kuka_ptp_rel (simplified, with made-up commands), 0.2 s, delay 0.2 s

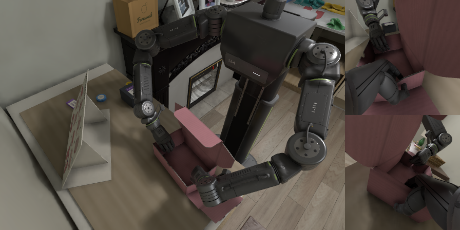R joints 73 38 -112 83 132 -37 -66, 451 -95 40, -21 9 -97, 13 99 7, 30, tips 13 21 104, 18 62 105, 4 65 105, -11 69 102, -23 63 92. L joints 65 29 -95 61 122 -75 -60, 446 125 47, -53 11 -84, 4 99 10, 0, tips 14 -28 90, 17 -40 89, 5 -38 50, -9 -36 47, -18 -35 42. Torso joints 774. Base. Camera 824 305 824, -48 -49 -73, -73 69 2

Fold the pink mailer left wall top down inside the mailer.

R: PTP_REL {A1 1.21, A2 -0.32, A3 -1.51, A4 0.53, A5 -1.25, A6 0.22, A7 2.21}
R: GRIP(5.1)
R: SET_thumb({thumb_x -0.1, thumb_y 3.1, thumb_z -0.8})
R: SET_index({index_x 0.0, index_y -1.9, index_z -0.3})
R: SET_middle({middle_x 0.0, middle_y -1.1, middle_z 0.5})
R: SET_ring({ring_x 0.0, ring_y -1.0, ring_z 0.0})
R: SET_little({little_x 0.0, little_y -1.1, little_z 0.0})
L: GRIP(0.5)
